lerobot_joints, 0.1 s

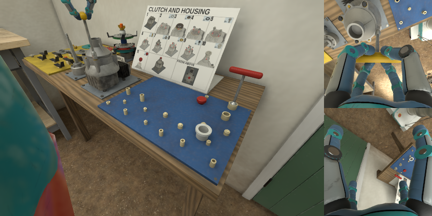R joints 121 70 -77 96 127 -109 -32, 383 -249 1301, 0 0 -100, 0 100 0, 126, tips 0 -73 123, 72 0 123, 0 72 123, -72 0 123. L joints 56 120 -67 112 -71 75 -55, 296 564 1054, 0 1 -100, 48 -88 -1, 18, tips 0 15 122, 16 0 122, 0 -17 122, -16 0 122. Torso joints 482. Base. Head 47 37. Camera 135 63 1089, 54 58 -61, 73 -68 0
{"right_j1.pos": 121.3, "right_j2.pos": 70.2, "right_j3.pos": -77.5, "right_j4.pos": 95.7, "right_j5.pos": 126.6, "right_j6.pos": -109.2, "right_j7.pos": -32.3, "right_grip.pos": 100, "right_thumb_x.pos": 0.0, "right_thumb_y.pos": -72.6, "right_thumb_z.pos": 123.2, "right_index_x.pos": 72.4, "right_index_y.pos": 0.0, "right_index_z.pos": 123.3, "right_middle_x.pos": 0.0, "right_middle_y.pos": 72.4, "right_middle_z.pos": 123.3, "right_ring_x.pos": -72.4, "right_ring_y.pos": 0.0, "right_ring_z.pos": 123.3, "left_j1.pos": 56.4, "left_j2.pos": 119.9, "left_j3.pos": -66.6, "left_j4.pos": 111.9, "left_j5.pos": -70.5, "left_j6.pos": 75.2, "left_j7.pos": -54.9, "left_grip.pos": 15, "left_thumb_x.pos": 0.0, "left_thumb_y.pos": 15.2, "left_thumb_z.pos": 121.9, "left_index_x.pos": 15.8, "left_index_y.pos": 0.0, "left_index_z.pos": 121.9, "left_middle_x.pos": 0.0, "left_middle_y.pos": -16.6, "left_middle_z.pos": 121.8, "left_ring_x.pos": -15.7, "left_ring_y.pos": 0.0, "left_ring_z.pos": 121.8, "t1.pos": 481.9, "forward.pos": 0.0, "left.pos": 0.0, "turn_left.pos": 0.0, "pan.pos": 47.2, "tilt.pos": 37.4}

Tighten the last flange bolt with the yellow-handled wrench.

{"right_j1.pos": 121.3, "right_j2.pos": 70.1, "right_j3.pos": -77.5, "right_j4.pos": 95.5, "right_j5.pos": 126.5, "right_j6.pos": -109.2, "right_j7.pos": -32.3, "right_grip.pos": 100, "right_thumb_x.pos": 0.0, "right_thumb_y.pos": -72.5, "right_thumb_z.pos": 123.2, "right_index_x.pos": 72.3, "right_index_y.pos": 0.0, "right_index_z.pos": 123.3, "right_middle_x.pos": 0.0, "right_middle_y.pos": 72.3, "right_middle_z.pos": 123.3, "right_ring_x.pos": -72.3, "right_ring_y.pos": 0.0, "right_ring_z.pos": 123.3, "left_j1.pos": 56.4, "left_j2.pos": 119.5, "left_j3.pos": -66.7, "left_j4.pos": 111.6, "left_j5.pos": -70.6, "left_j6.pos": 75.5, "left_j7.pos": -82.4, "left_grip.pos": 3, "left_thumb_x.pos": -2.0, "left_thumb_y.pos": -1.8, "left_thumb_z.pos": 112.1, "left_index_x.pos": -2.2, "left_index_y.pos": 6.0, "left_index_z.pos": 112.8, "left_middle_x.pos": -8.0, "left_middle_y.pos": 3.4, "left_middle_z.pos": 110.8, "left_ring_x.pos": 8.4, "left_ring_y.pos": 5.0, "left_ring_z.pos": 106.8, "t1.pos": 481.8, "forward.pos": -0.2, "left.pos": 0.1, "turn_left.pos": 0.0, "pan.pos": 47.1, "tilt.pos": 37.4}
